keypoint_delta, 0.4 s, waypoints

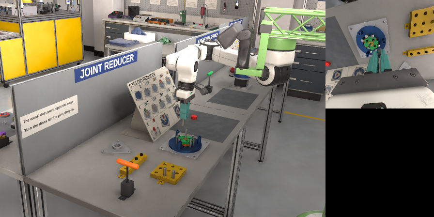R 116 547 1324, -1 100 0, -46 0 -89, 10. Base. Camera 1570, 2 36 93, 100 -4 0

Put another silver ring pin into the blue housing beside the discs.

R535539571496500491506500509 B500500500
